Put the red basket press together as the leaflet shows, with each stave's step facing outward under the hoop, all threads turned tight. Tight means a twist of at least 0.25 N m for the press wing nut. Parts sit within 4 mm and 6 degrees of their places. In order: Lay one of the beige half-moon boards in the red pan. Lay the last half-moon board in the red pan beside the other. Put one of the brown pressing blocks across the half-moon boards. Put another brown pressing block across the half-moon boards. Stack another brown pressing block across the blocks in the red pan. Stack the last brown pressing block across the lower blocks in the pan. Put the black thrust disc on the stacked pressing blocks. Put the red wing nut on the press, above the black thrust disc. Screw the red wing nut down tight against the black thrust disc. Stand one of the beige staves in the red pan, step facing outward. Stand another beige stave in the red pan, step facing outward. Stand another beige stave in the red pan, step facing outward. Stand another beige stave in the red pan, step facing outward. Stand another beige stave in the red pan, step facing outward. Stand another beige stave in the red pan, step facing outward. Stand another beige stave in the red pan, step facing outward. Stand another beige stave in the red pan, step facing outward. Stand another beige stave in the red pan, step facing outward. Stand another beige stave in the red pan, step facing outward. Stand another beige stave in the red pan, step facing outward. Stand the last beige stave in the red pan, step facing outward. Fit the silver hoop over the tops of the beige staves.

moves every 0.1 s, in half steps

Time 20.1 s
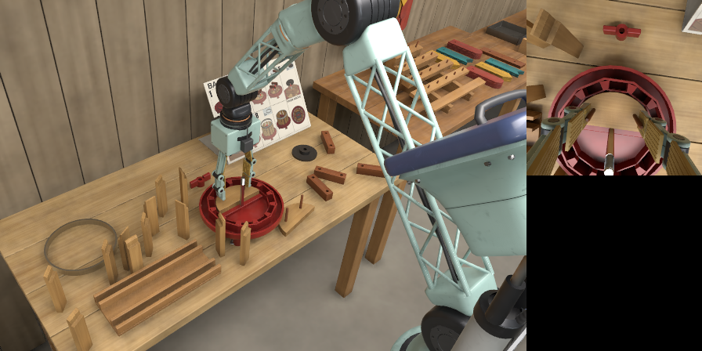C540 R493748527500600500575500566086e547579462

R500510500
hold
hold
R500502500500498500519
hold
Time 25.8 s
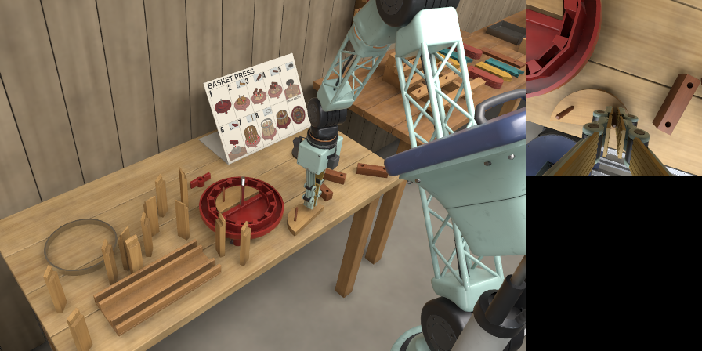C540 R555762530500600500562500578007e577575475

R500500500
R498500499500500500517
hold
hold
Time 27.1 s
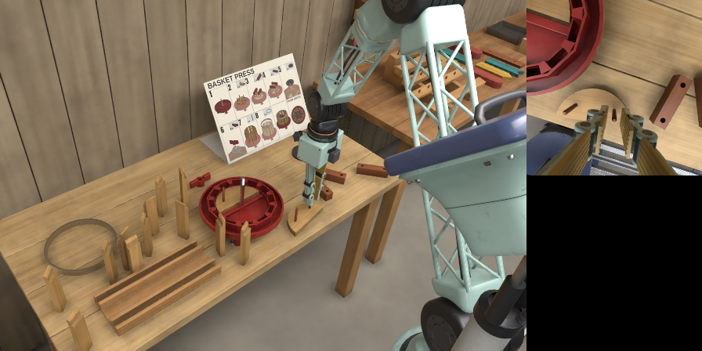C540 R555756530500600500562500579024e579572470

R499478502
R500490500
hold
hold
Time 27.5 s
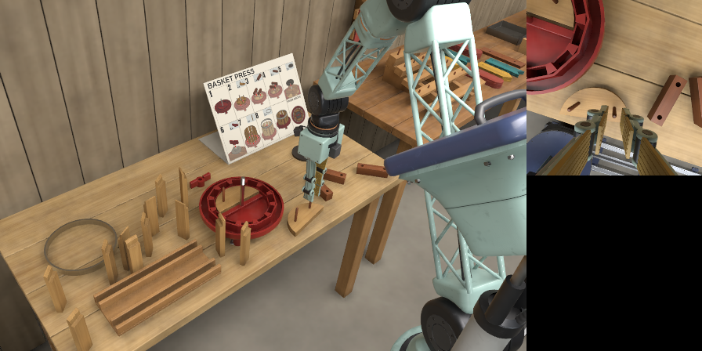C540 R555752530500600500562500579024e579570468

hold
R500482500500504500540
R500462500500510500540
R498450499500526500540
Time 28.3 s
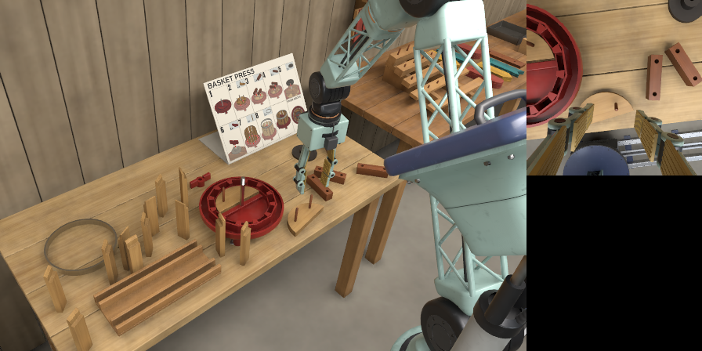C540 R554742529500600500593500537083e582565460

R495498492498582499530
R494498494500582500500
R493500491500584500500
R493500491499582502500
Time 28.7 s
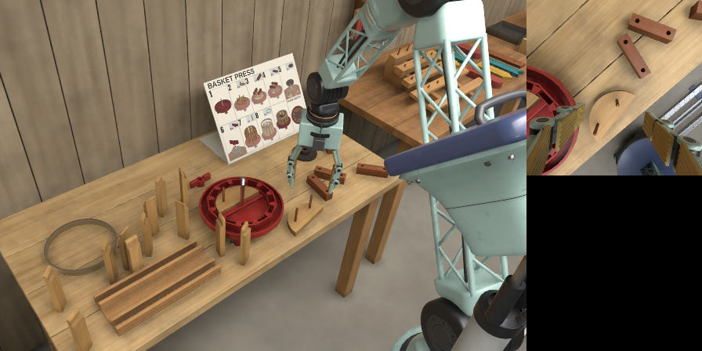C540 R553741527501600500598499478105e581564460

R495498492499582502500
R495498492500582500500
R492498493500584500500
R492500493500582500500
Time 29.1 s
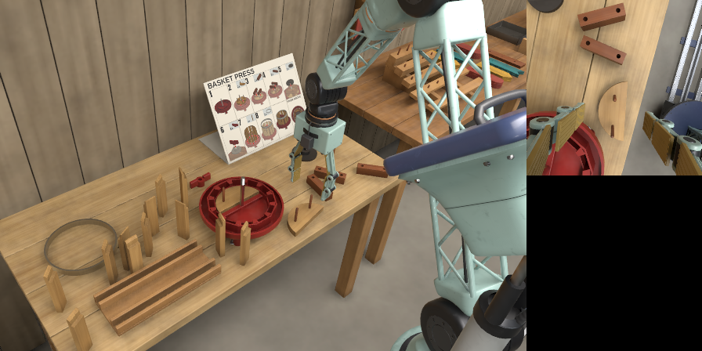C540 R551741526500600500568500427105e581564459

R495498492500582500500
R495498492500582500500
R495498492500584500500
R494498494500584500500
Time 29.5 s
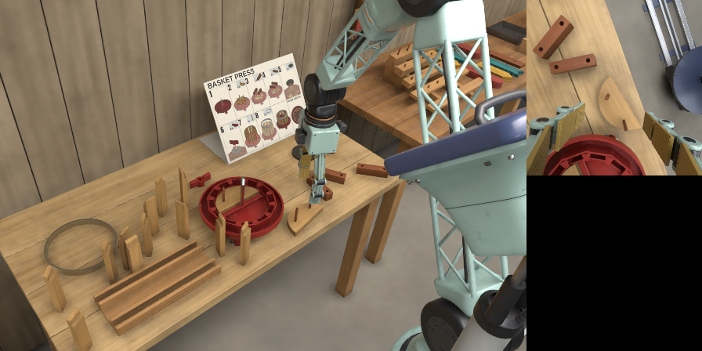C540 R550741524500600500514500401105e580563458

R494498494500582500500
R494498494500582500500
R495506492500578500500
R494518494500572500500
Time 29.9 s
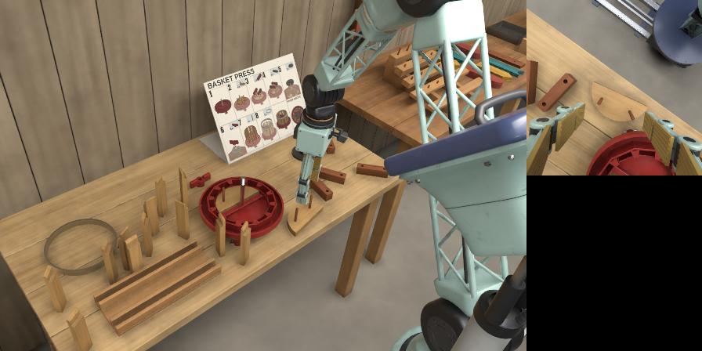C540 R549741523500600500458500409105e579563457

R496528495499556502500
R498530496499536502500
R499522497500516500500
hold
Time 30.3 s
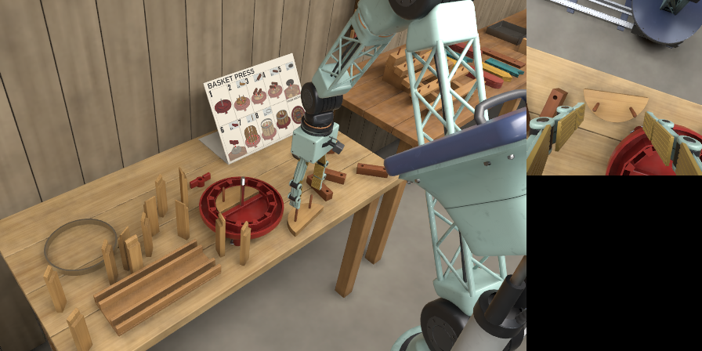C540 R549747522500600499438500422105e578566460

hold
hold
hold
R500518500
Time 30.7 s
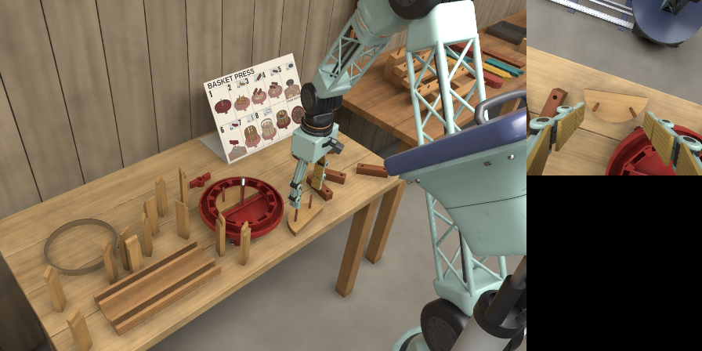C540 R549746522500600500438500421105e578566460

R498536499
R497556501
R498560499
R500552500502502501500
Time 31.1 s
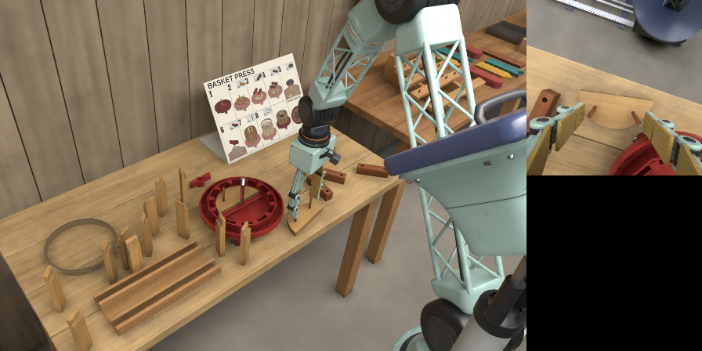C540 R548756522500600499438500421105e574571467

R501534498
R500514500
hold
R500500500
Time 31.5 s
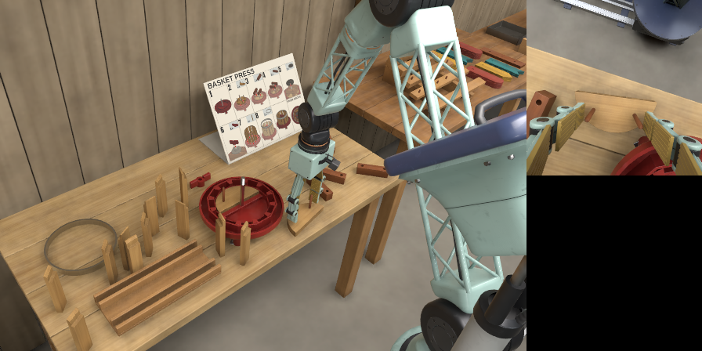C540 R548761522500600500437500422105e573573470

R500500500500500500460
R500500500500500500460
R500500500500500500460
R500500500500500500460
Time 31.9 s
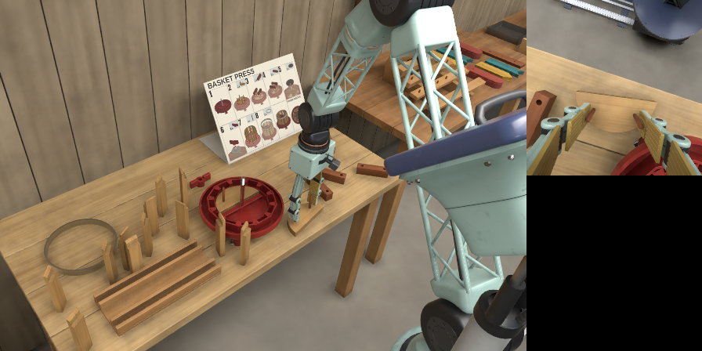C540 R548761522500600500437500422087e573573470

R500500500500500500490
R500500500500500500490
R500500500500500500490
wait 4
R500482500
R500458500500498500500
R497422498500490500500
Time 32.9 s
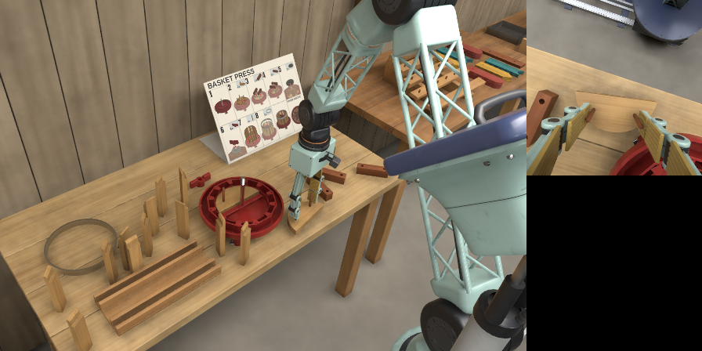C540 R548757522500600500438500422086e574571467

R490398497500480500500
R482398494498466499500
R475416495498452499500
R467438492498432499500
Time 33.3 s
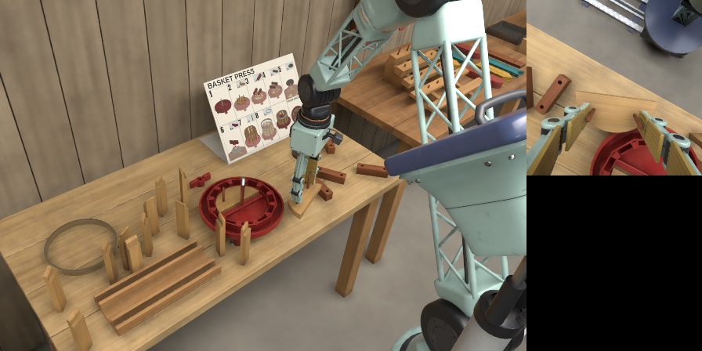C540 R545738521500600500457500410086e578562454

R458446489500414500500
R454454487499406502500
R454454487499406502500
R456454488499408502500
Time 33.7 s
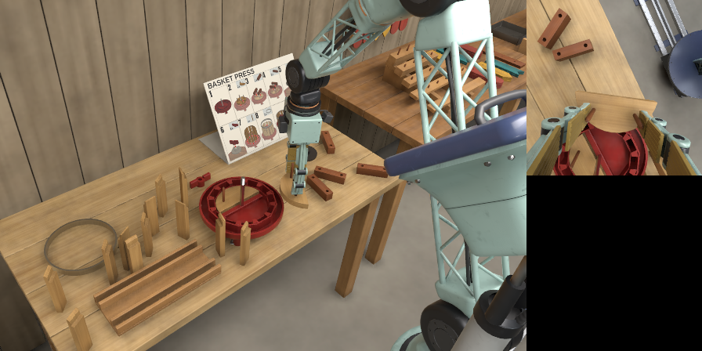C540 R538728519500600500513500401086e577559446

R456456488499410502500
R456456488499410502500
R456456488499410502500
R456458488499410502500
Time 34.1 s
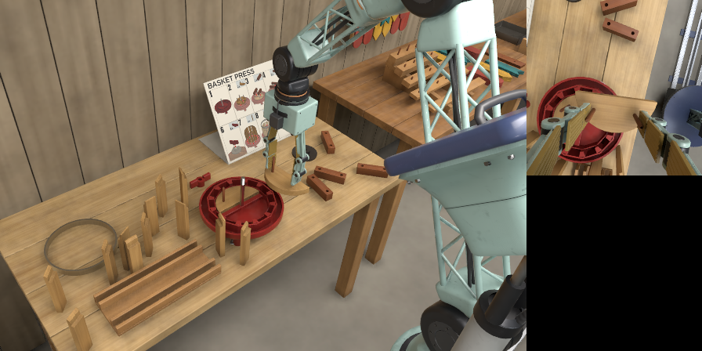C540 R527718516500600500576500436086e576556441

R456462488500410500500
R456470488500410500500
R456480488499410502500
R456492488499410502500
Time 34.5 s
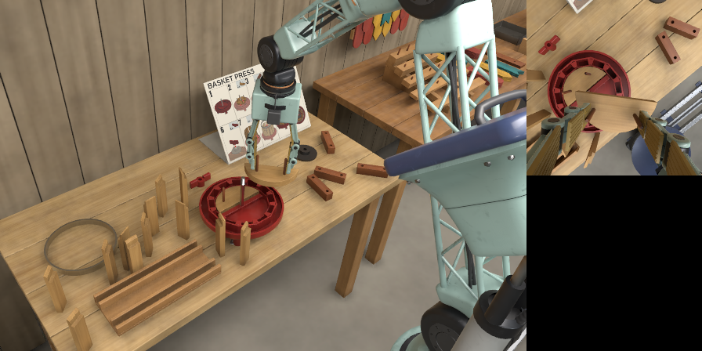C540 R518712513500600500600500496086e573556437

R456500488499410502500
R456502488500412500500
R465512488499426502500
R475528492499446502500
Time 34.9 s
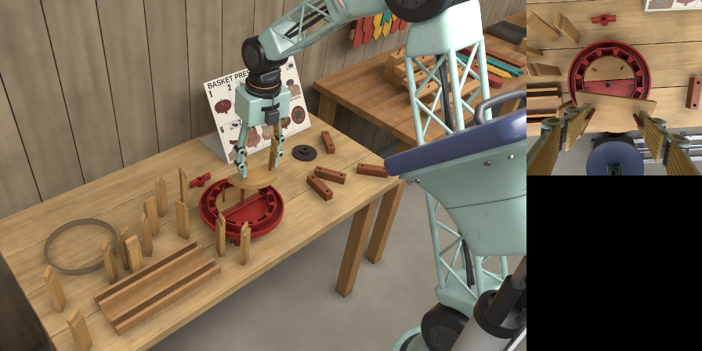C540 R510712511501600500584499554086e569557437

R486558496499470502500
R492584498499486502500
R498596499
R500590500502500501500
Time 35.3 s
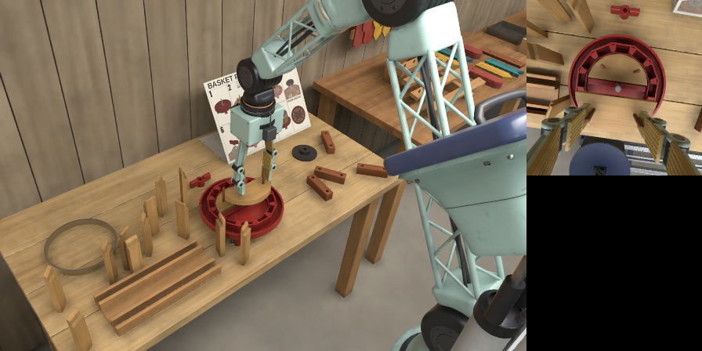C540 R507728510500600499575500566086e562563444

R503566499
R500540500
R500514500
R500504500
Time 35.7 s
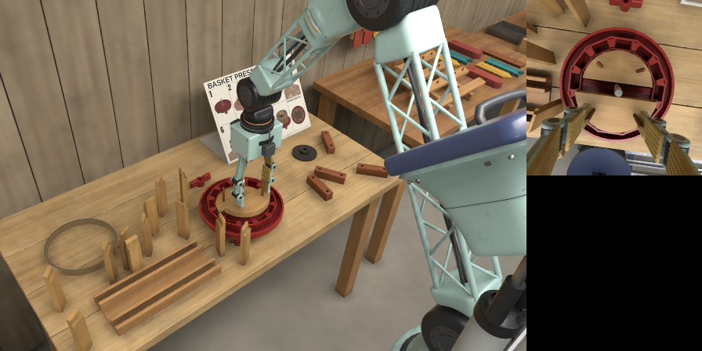C540 R507738510500600500575500566086e558566449

hold
hold
R494512506
R489526510
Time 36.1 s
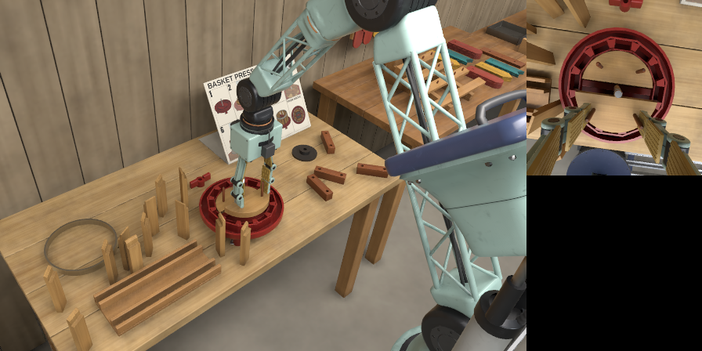C540 R507739511500600500575500566086e558567449

R489534510
R495528504
R501514498
R506506494
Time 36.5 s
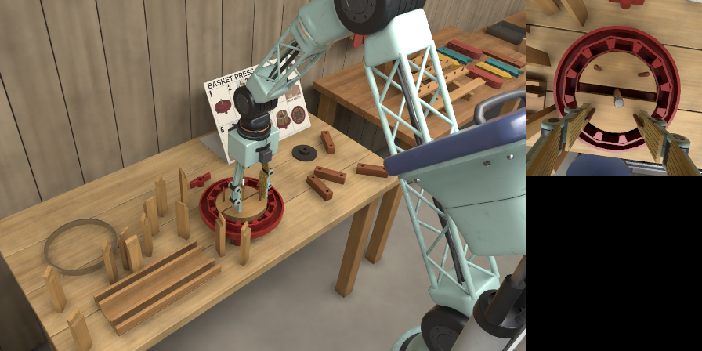C540 R506744512500600500575500566086e554570453

R505508496
R501516498
R499520502
R499516502500502500500
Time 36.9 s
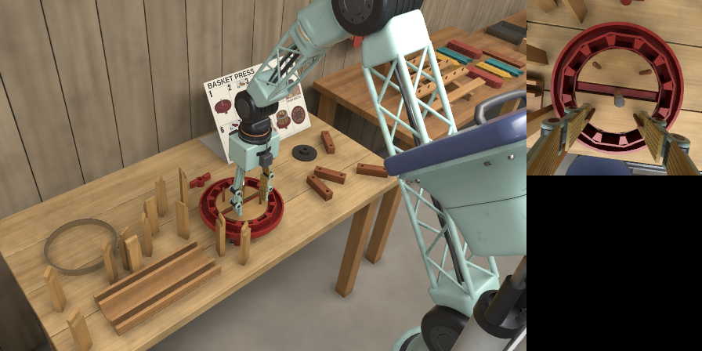C540 R506748511500600500575500566086e554571454

R499510502
hold
hold
R499500502500500500519
hold
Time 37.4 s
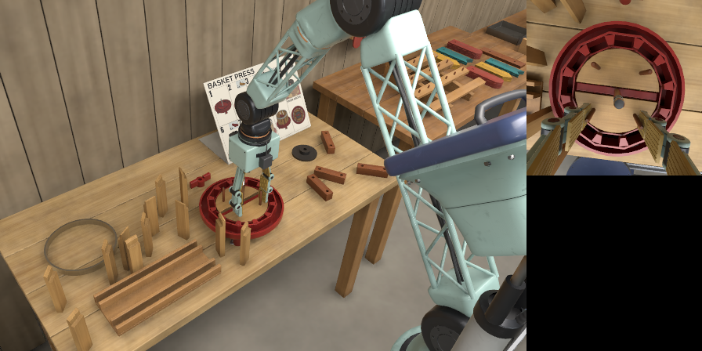C540 R506748511500600500576500565086e553571455

hold
hold
hold
hold
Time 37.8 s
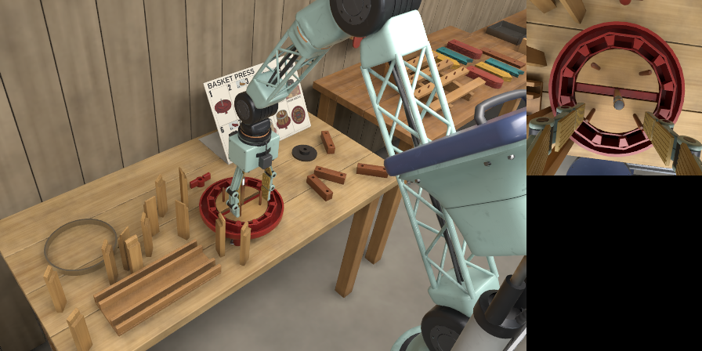C540 R506748512500600500576500565106e553572455

R500492500
R500474500
R502450501500498500500
R505432503500496500500
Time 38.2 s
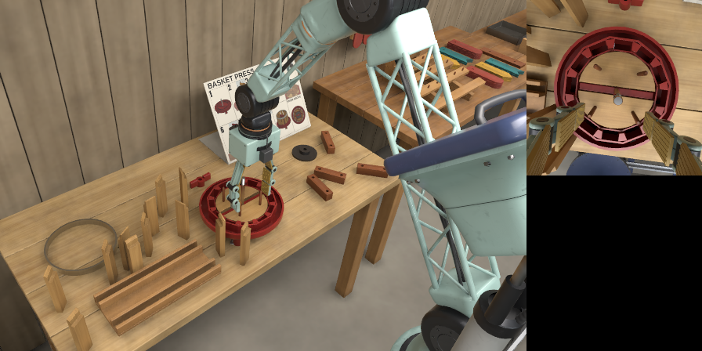C540 R506741512500600500575500566106e555569452

R514434511500490500500
R529454522498480499500
R551478540498466499522
R575494558498450499500
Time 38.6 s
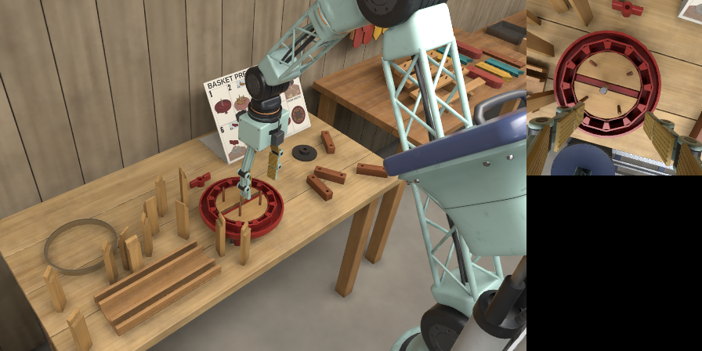C540 R514733518500600500562500579112e562565450

R592506569500438500500
R595520575500434500500
R594534572501436498500
R594544572502436497500
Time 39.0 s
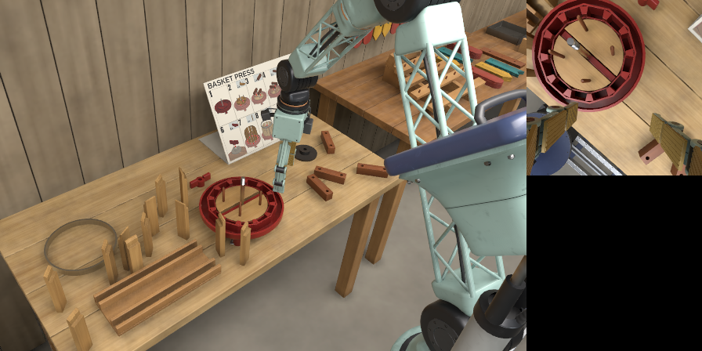C540 R533737533499600498520502598128e572567460

R592552571504436498500
R591554573504438498500
R591552570504440498500
R589550569504440498500
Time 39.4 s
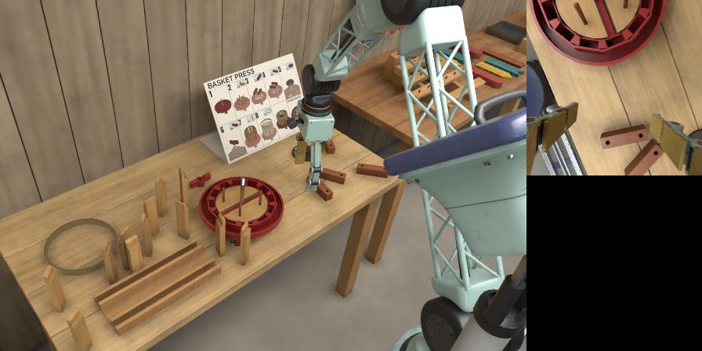C540 R552748547499600498474501597128e579574474

R581550560504446498500
R565548551504456498500
R544542536504470498500
R525534520504484498500
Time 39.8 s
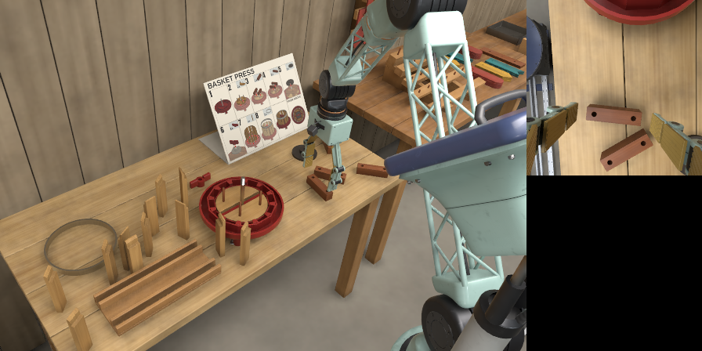C540 R564757557499600498448501585128e585581485

R511524509504492498500
hold
hold
hold
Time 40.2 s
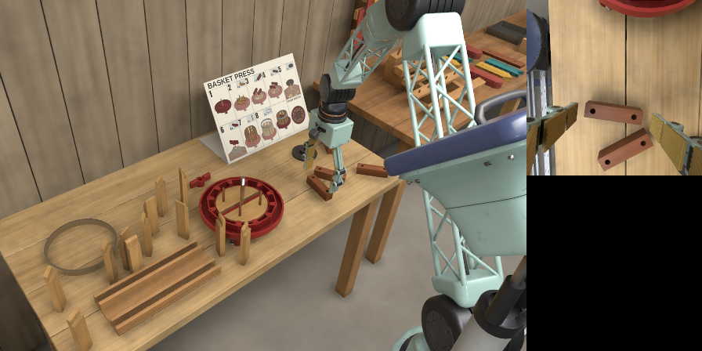C540 R565759557499600499446500584128e585582486

R501520498
R503538499
R502544501500502500500
R502532501
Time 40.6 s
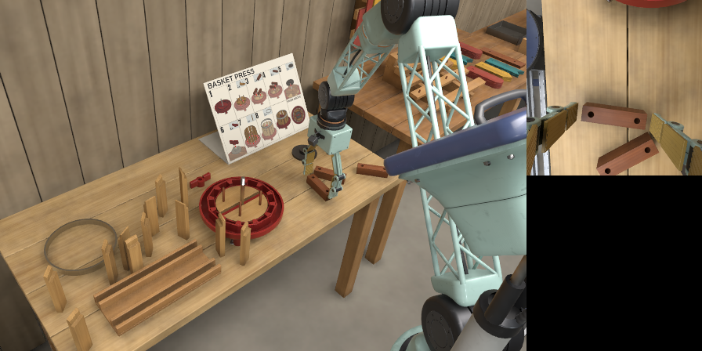C540 R565765557500600499447500585128e584586490

R500516500
R500508500
hold
R500500500500500500460
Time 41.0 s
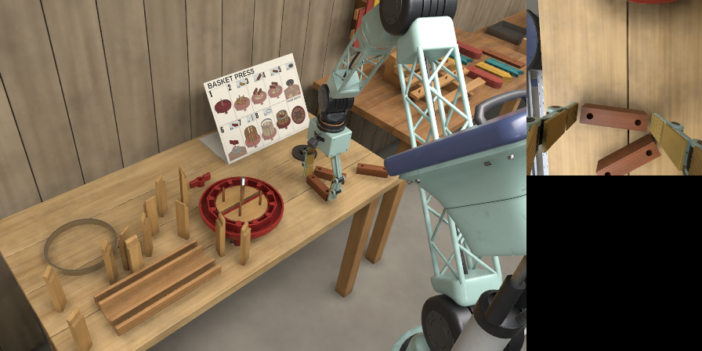C540 R565767557500600500447500585128e584587491

R500500500500500500460
R500500500500500500460
hold
R500500500500500500460
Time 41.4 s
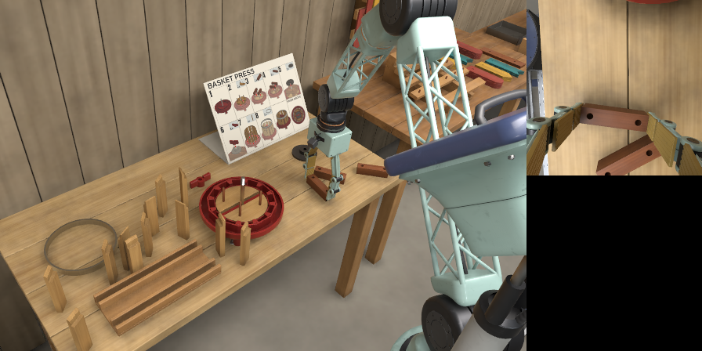C540 R565767557500600500447500585111e584587491

R500500500500500500490
R500500500500500500490
R500500500500500500490
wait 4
R498482499
R495462497
R481436489500498500500
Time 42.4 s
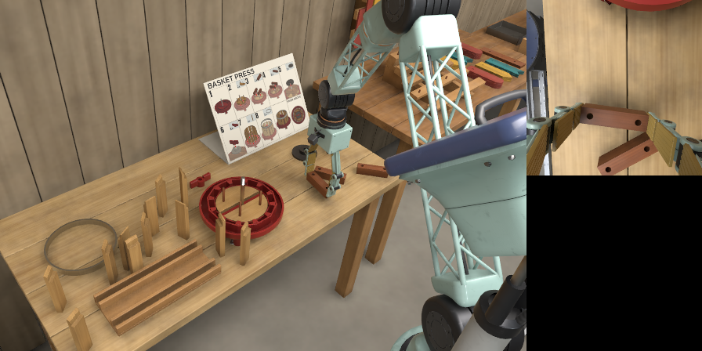C540 R565762557499600500447500585111e585585489

R461424479
R435422464498496499500
R415432454498492499500
R402442449498492499500
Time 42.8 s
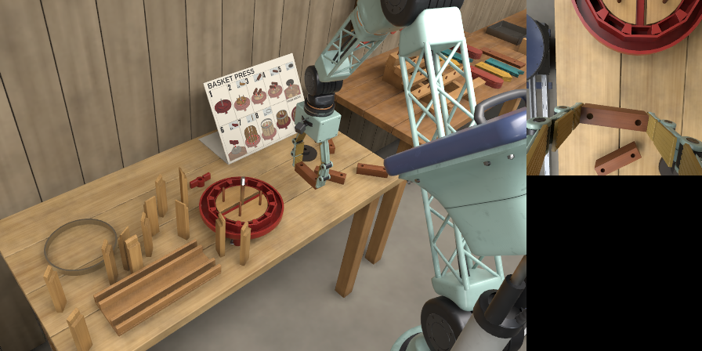C540 R551747549500600500443500582111e580576476

R400442445499492502500
R402444446499492502500
R402444446496492502500
R399442447496492502500
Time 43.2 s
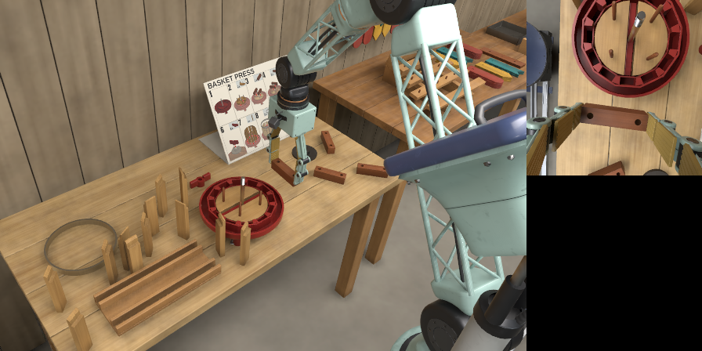C540 R530735538501600501439500579111e571569463

R402444446496492502500
R409452450498492503500
R419466456498494503500
R438492468498496503500
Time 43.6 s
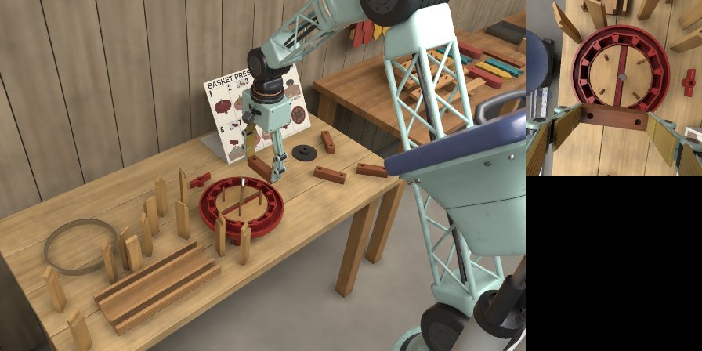C540 R512726528501600501435500576111e564566453

R456516476498496503500
R473532486
R488530493
R497518498
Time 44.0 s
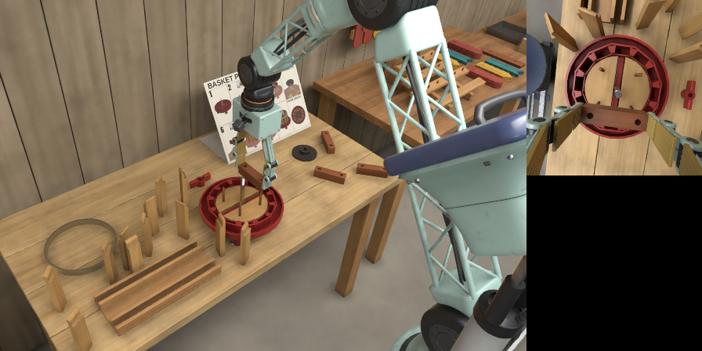C540 R507731525500600500434500575111e560568454

R500506500499500502500
hold
hold
R500508500
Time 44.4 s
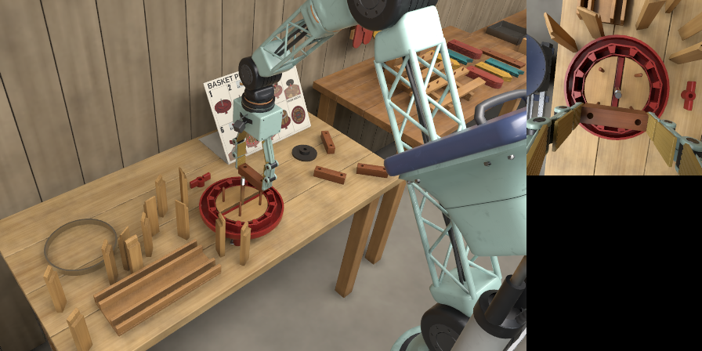C540 R507732526500600500434500575111e560568455

R497516501
R497522501
R499522502
R500532500
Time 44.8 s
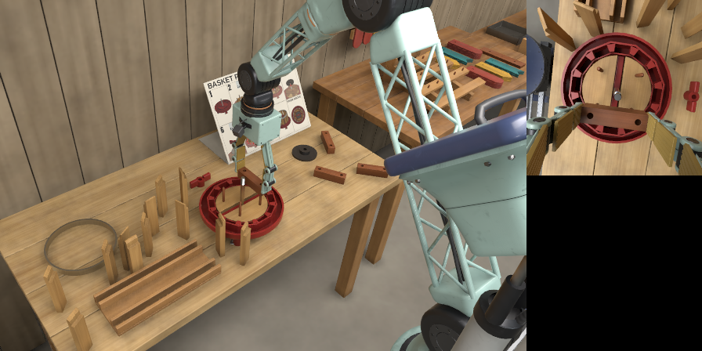C540 R507736526500600500434500575111e558570457

R500542500
R500550500
R500550500
R500542500
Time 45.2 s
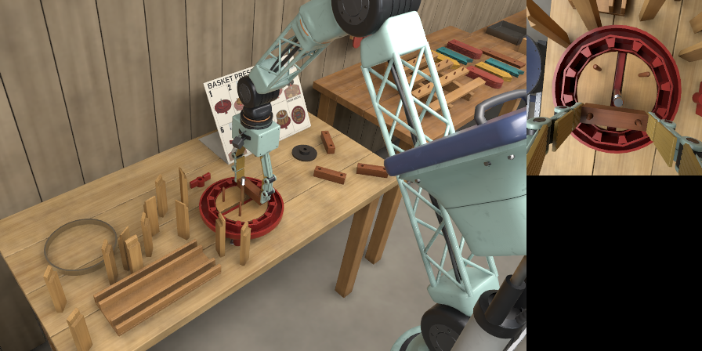C540 R507747526500600500434500575111e555574461

R500528500
R500512500
hold
hold
hold
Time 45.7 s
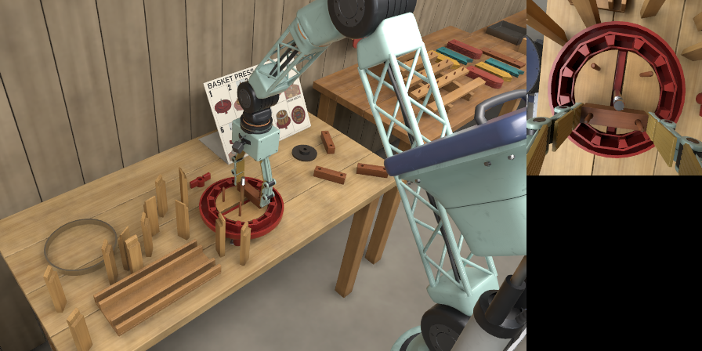C540 R507749526500600500434500575111e554576463

R500502500500500500517
hold
hold
hold
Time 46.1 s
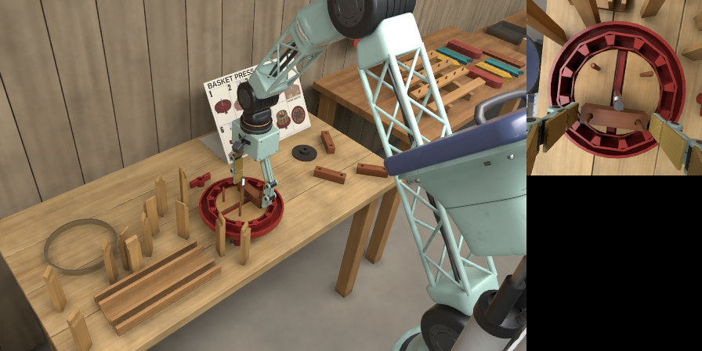C540 R507749526500600500434500575128e554576463

hold
hold
R502488501
R502470501
R512458507500498500500
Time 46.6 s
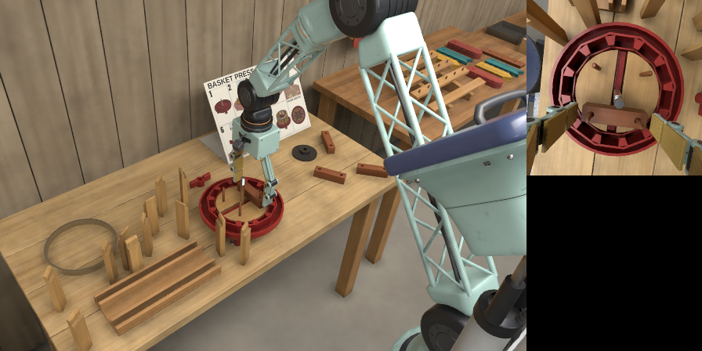C540 R507747526500600500434500575128e555575462

R526458518500496500500
R553472536500490500500
R578494556500484500500
R598514570498480499500
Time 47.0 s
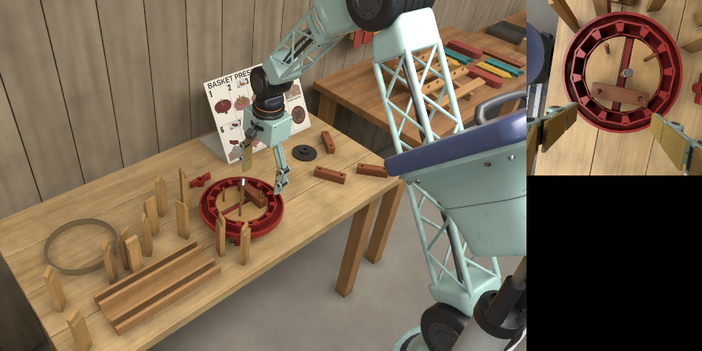C540 R517741533499600500429499570128e562572463

R607524575498478499500
R608526576501478498500
R607526578503478499500
R607526578504478498500
